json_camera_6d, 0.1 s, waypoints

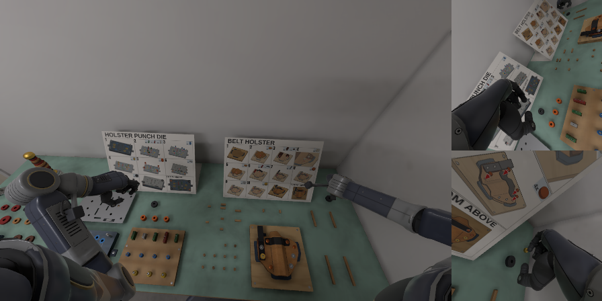R 488 189 772, 38 71 60, 31 -71 64, 16, tips 17 25 107, 17 69 108, 6 43 74, -10 40 66, -21 39 59. L -338 161 576, 0 67 75, -67 55 -50, 10, tips 17 -29 107, 18 -65 108, 6 -44 74, -10 -40 66, -22 -39 59. Base. Head 3 48. Camera 769, 0 -67 -74
{"right": {"position": [0.488, 0.189, 0.772], "rotation": [-0.873, 0.053, 0.484, 0.311, -0.705, 0.637], "gripper": 0.016, "thumb": [0.017, 0.025, 0.107], "index": [0.017, 0.069, 0.108], "middle": [0.006, 0.043, 0.074], "ring": [-0.010, 0.040, 0.066], "little": [-0.021, 0.039, 0.059]}, "left": {"position": [-0.338, 0.161, 0.576], "rotation": [0.744, 0.500, -0.442, -0.668, 0.554, -0.497], "gripper": 0.010, "thumb": [0.017, -0.029, 0.107], "index": [0.018, -0.065, 0.108], "middle": [0.006, -0.044, 0.074], "ring": [-0.010, -0.040, 0.066], "little": [-0.022, -0.039, 0.059]}, "base": [0.000, 0.000, 0.000], "head": [0.052, 0.837]}

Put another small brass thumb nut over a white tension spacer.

{"right": {"position": [0.576, 0.156, 0.801], "rotation": [-0.876, 0.104, 0.471, 0.262, -0.717, 0.646], "gripper": 0.016, "thumb": [0.017, 0.025, 0.107], "index": [0.017, 0.069, 0.108], "middle": [0.006, 0.044, 0.073], "ring": [-0.010, 0.040, 0.066], "little": [-0.021, 0.039, 0.059]}, "left": {"position": [-0.338, 0.161, 0.576], "rotation": [0.746, 0.498, -0.441, -0.666, 0.556, -0.497], "gripper": 0.011, "thumb": [0.017, -0.029, 0.107], "index": [0.018, -0.065, 0.108], "middle": [0.006, -0.044, 0.073], "ring": [-0.010, -0.040, 0.065], "little": [-0.021, -0.039, 0.059]}, "base": [0.001, 0.000, 0.000], "head": [0.054, 0.838]}
